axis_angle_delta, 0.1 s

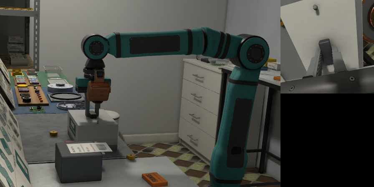R 549 7 103, 0 0 -100, -99 -11 0, 21. Base. Camera 708 1407 465, -22 -95 -20, -98 21 6

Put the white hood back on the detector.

position: 0.0 0.0 0.0; rotation: -0.71 -0.25 0.66 0.1; gripper: 3.6
base: 0.0 0.0 0.0
